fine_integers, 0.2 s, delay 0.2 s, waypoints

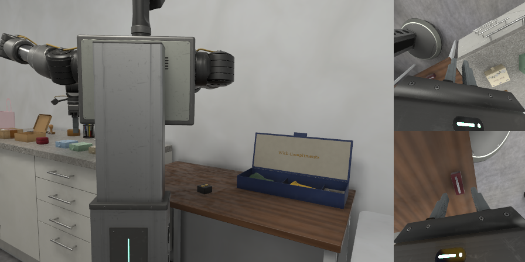R 344 66 86, 0 0 -100, -81 58 0, 54. L 410 370 253, 0 0 -100, 96 26 0, 15. Base. Camera -929 -171 420, 99 -2 -12, -1 -100 2
34433,6553,8623,-14389,27906,-37,5378,40982,37032,25256,-19066,-24953,32,1478,0,0,0

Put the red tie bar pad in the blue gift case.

34571,6138,6096,-14399,27900,-25,5378,40913,37081,25241,-19065,-24951,29,1478,2,0,2
